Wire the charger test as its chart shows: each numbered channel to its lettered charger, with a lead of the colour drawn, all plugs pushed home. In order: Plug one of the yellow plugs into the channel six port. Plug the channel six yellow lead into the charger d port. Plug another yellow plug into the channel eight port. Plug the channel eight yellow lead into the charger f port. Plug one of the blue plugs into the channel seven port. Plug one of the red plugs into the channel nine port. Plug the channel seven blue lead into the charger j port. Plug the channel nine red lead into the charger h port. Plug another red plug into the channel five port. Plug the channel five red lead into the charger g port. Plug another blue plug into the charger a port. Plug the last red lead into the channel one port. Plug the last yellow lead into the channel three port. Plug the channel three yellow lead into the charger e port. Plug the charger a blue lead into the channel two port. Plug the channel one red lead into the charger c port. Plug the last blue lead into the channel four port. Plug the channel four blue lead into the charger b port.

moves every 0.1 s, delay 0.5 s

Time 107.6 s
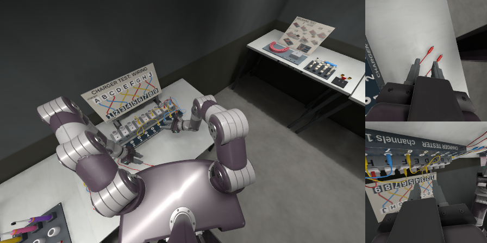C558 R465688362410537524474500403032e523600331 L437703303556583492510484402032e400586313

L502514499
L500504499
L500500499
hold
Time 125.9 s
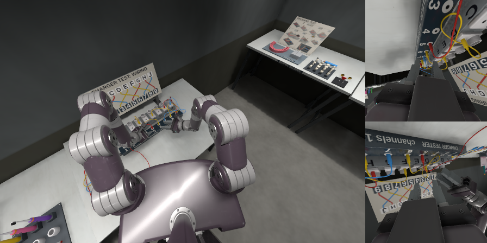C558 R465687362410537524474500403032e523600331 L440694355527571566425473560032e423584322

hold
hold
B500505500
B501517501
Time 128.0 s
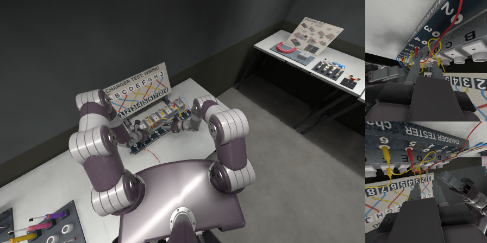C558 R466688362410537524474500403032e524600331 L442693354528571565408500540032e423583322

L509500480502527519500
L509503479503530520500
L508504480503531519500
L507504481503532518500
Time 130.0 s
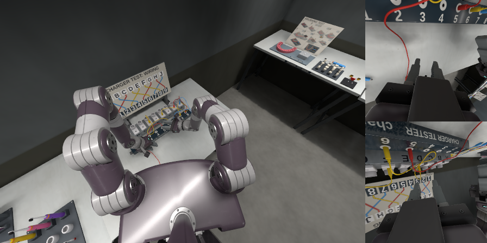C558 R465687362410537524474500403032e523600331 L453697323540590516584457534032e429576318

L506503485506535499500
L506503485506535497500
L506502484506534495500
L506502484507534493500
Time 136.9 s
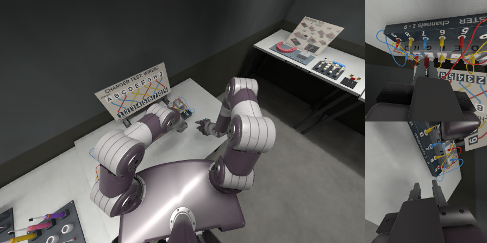C558 R529685361464573558488435575032e550574327 L481688385472565571407500464011e480591312

R530497497491535511500 L498499499
R530497497492535511500
R531498497493535511500
R533498497494536511500
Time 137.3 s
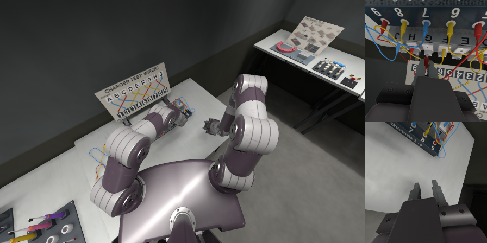C558 R542685360479579557539453579032e554570325 L477689392466560572410500457011e479597315

R533497496495536510500
R534497496497536509500
R535497495498536509500
R537497495498536509500
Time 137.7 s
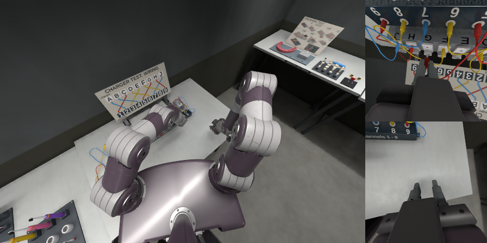C558 R556684359494584554581472551032e559567324 L476689393465560572410500457011e479597316

R538497496499536508500
R536496497500532506500
R530496496501526504500
R517497497501515502500
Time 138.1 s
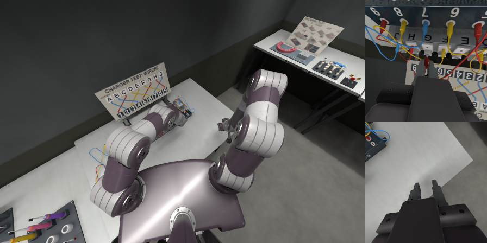C558 R571683357509587549599489502032e563564322 L476689393466560572410500457011e479597316

R505498498500505500500
hold
R499499499
hold
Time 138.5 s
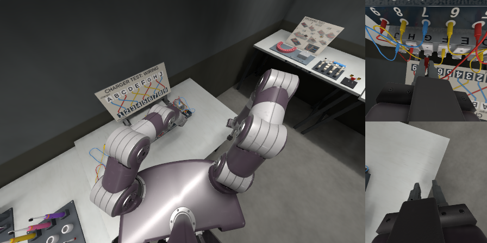C558 R587682356521588542590500456032e568563320 L476689393465560572410500457011e479597316

hold
hold
R498499498
hold
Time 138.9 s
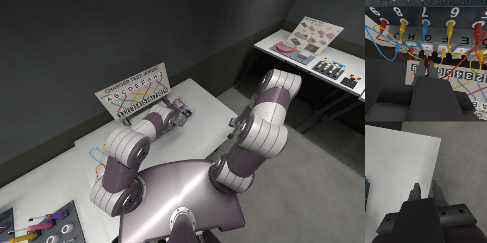C558 R588682356523588541588500452032e569563320 L476689393465560572410500457011e479597316

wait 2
L496499506
L492500514
L489501519
L487502522
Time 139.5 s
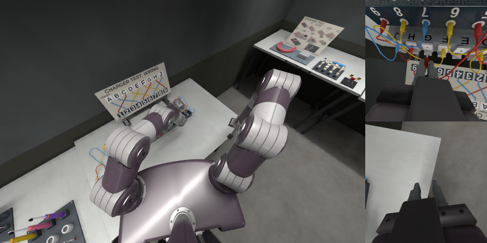C558 R588682356523588541588500452032e568563320 L476689393465560572410500457011e479597316

L488506521
L490511517
L494515509
L498516502
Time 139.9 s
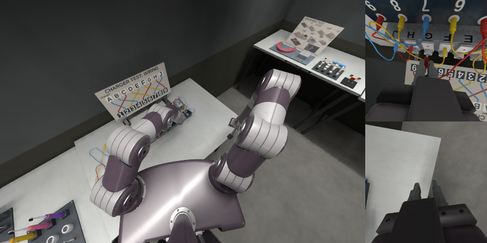C558 R588682356523588541588500452032e568563320 L473690398465561572410500456011e477599319

L500512499
L500508498
L500505498
L499504499
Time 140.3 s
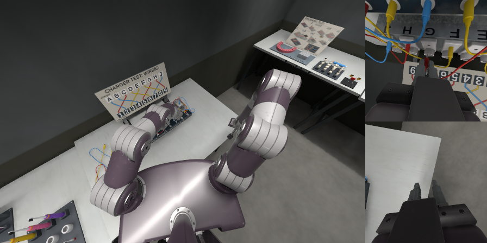C558 R588682356523588541588500452032e568563319 L469695406465561571410500456011e474607322

L499506498
L499508498
L499510497
L499512497
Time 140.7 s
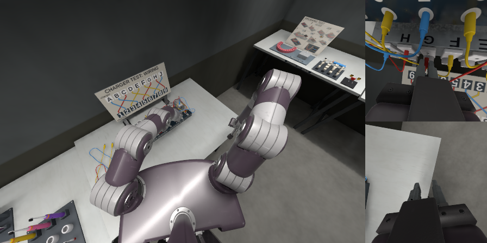C558 R588682356523588541588500452032e568563320 L469699406465560572410500456011e474611323

L499513497
L498514496
hold
hold
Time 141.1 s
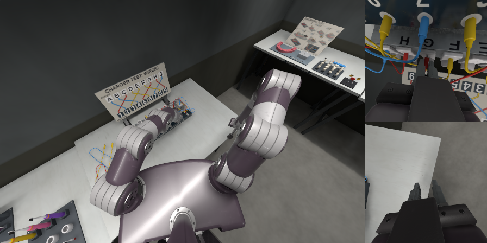C558 R588682356523588541588500452032e568563320 L469701407465559573410500456011e474614323

L498507498498500499500
hold
L498506498
L499503498
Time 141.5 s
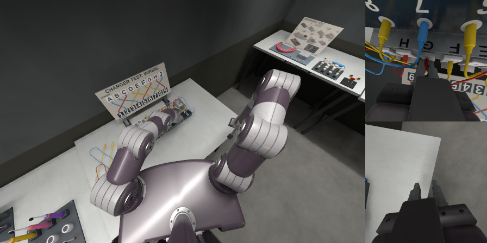C558 R588682356523588541588500452032e568563321 L469703407465559573410500456011e474616323

L499500499
L500499499
L500499499499500500517
hold
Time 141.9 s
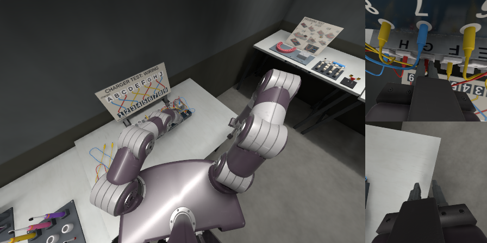C558 R588682356523588541588500452032e568563321 L469703407465558573410501456011e474616323

hold
hold
L499497497
L504485487
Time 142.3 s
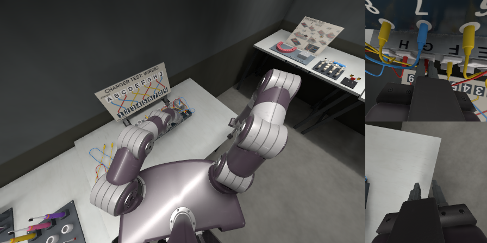C558 R588682356523588541588500452032e568563320 L470703406465560572410500456027e475615323

L509472475
L509466461
L507465449500499499504
L504466444499498500500
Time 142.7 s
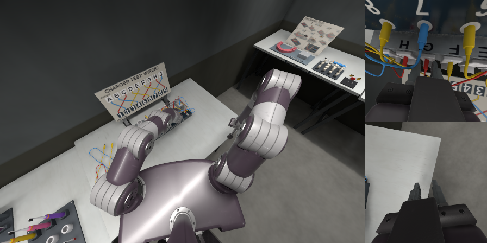C558 R588682356523588541588500452032e568563320 L470703406465560572410500456028e474614323

L502470444
L501475450500499501500
L501480460
L500489477500500500500
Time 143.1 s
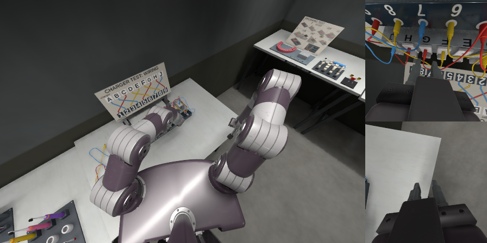C558 R588682356522588541588500452032e568563320 L474689389466560572410501457031e477596314

hold
hold
hold
hold
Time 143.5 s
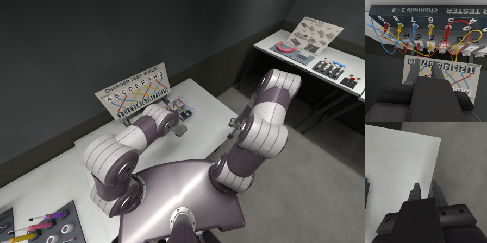C558 R588682356523588541588500452032e568563320 L476678368466560572410501456032e480580302

hold
L499498498
hold
hold
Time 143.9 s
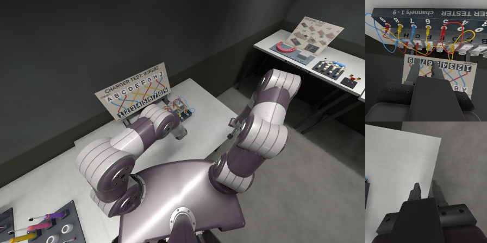C558 R588682356523588541588500452032e568563320 L476677367466560572410501457032e480579301

hold
B502498500
L499499498 B510490500
B520480500
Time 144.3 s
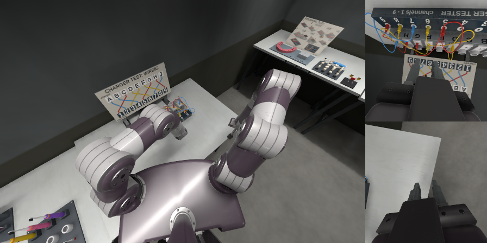C558 R588682356523588541588500452032e568563320 L476677366466560572410501457032e479579301

L502501503 B528471500
B534463500
B539459500
B539459499
R499499499 B536462499
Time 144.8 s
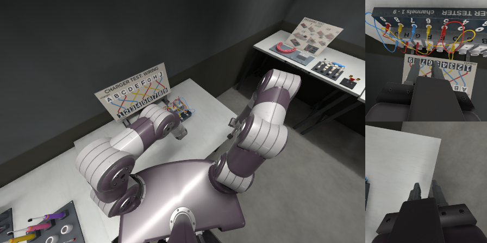C558 R589681357523588542588500452032e571563324 L476677367466560572410501457032e483579305

B532467500
B525475500
B515485500
hold
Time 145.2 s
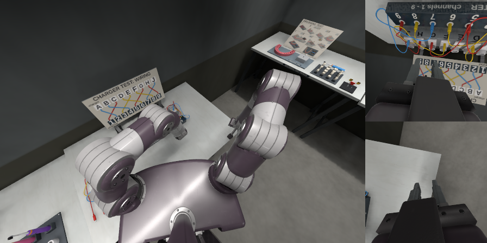C558 R588682356522588541588500452032e570563322 L475677366466560572410500457032e481579303

hold
hold
hold
hold
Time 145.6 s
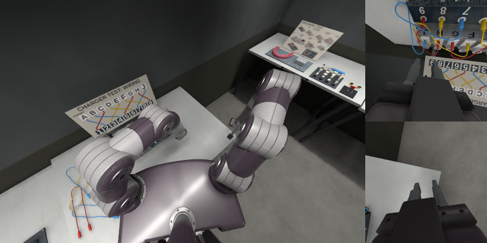C558 R587683355522589541588500452032e567563319 L475677365465560572410500456032e478579299

hold
hold
hold
L484502486502492493500
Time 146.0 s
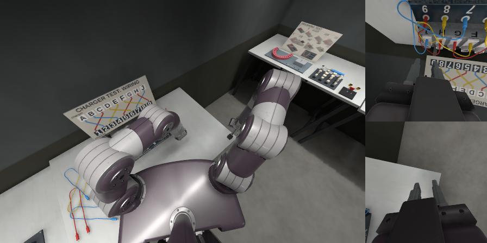C558 R588681356523588541588500452032e569563321 L476677366466560572410501456032e480579302

L471505475503483486500
L464507470504478482500
L461508467505474479500
L462508468506471479500
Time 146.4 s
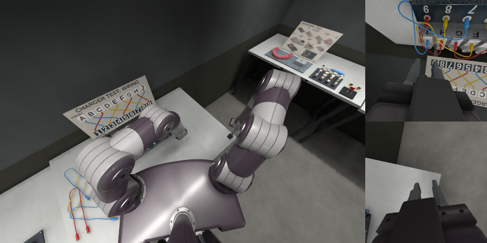C558 R588682356523588541588500452032e568563320 L475677366466560572410500456032e479579300

L464507469507470480500
R500499499 L466507471507469481500
Re500500499 L469507472507469482500e487496499
L470506473507469484500e489496502
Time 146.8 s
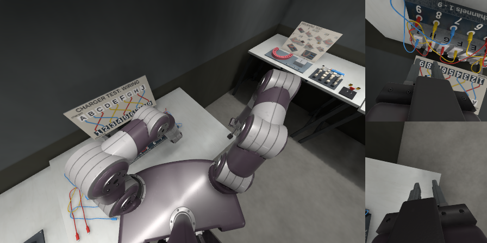C558 R588682356522588541588500452032e568563320 L463680356462565565427522435032e472577297

Re500500499 L471505475507468484500e489495504
Re499500498 L473505475508467485500e489496506
L474506476508467487500e488499503
Re499500498 L474505477508467488500e487498504
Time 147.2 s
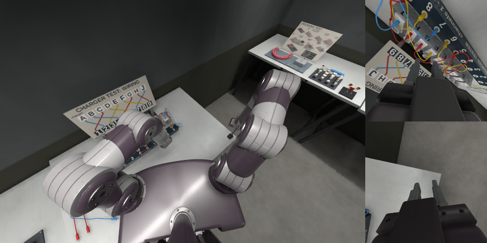C558 R589682356522588541588500452032e569563320 L448683343456572554473546416032e465575294

L476504477509467489500e486498503
Re500500499 L477504478509467490500e486499504
L478505478508467491500e485499505
L478505479508467492500e484500502
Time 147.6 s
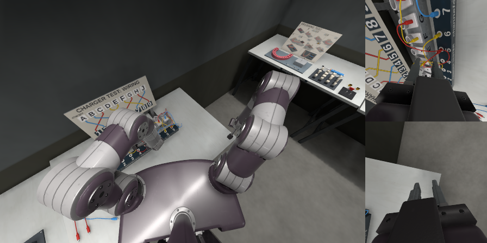C558 R589683356523588541588500452032e568564319 L436687332451578539527557422032e459574295

L479504480509466492500e484500499
L480503480509466493500e484500499
L480504479508466495500e483500504
L481504480508466496500e483501505
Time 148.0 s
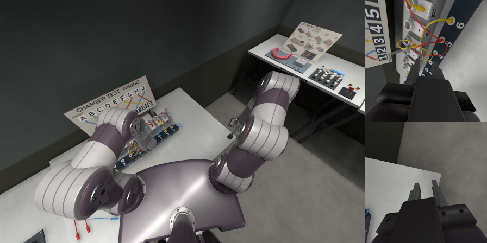C558 R589683356523588541588500452032e568564319 L425689323449582524569556455032e453574296

L482504482508466496500
L482503482508465497500
L482503481508465498500
L482503481507465498500
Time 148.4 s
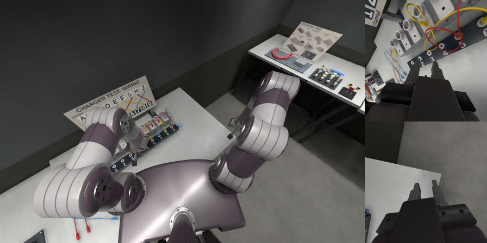C558 R589682356523588541588500452032e568564319 L416691314450586509587550505032e445573296

L483503482507466499500
L483503483507466500500
L483503482506465500500
L483503482506465500500
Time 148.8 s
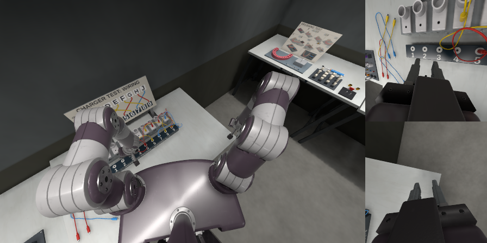C558 R589683356523588541588500452032e568564319 L408693306455589494573541555032e437574296

L483503483505465501500
L484503483505465502500
L484503483505465502500
Re500500499 L483503483504465502500e475504496
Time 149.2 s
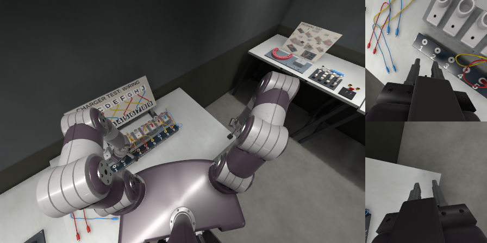C558 R589683356523588541588500452032e568564319 L400695298463591481533532589032e428575294

L482503483503465503500e474504495
L482504483503465503500
L483503483502465503500
L482503482501465503500
